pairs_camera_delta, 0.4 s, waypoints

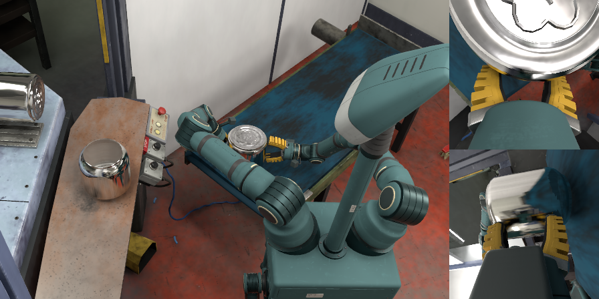R 174 -1 2241, -100 -9 1, -6 72 69, 63. L 4 -8 2222, 47 61 64, 6 70 -71, 64. Camera 1812, 6 -64 -76

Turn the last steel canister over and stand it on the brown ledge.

R: position x=-8 y=-18 z=-98 rotation rx=-17.3 ry=-1.6 rz=-6.8 grip=-3 | L: position x=+18 y=+0 z=-107 rotation rx=-15.9 ry=+3.9 rz=-21.3 grip=-4
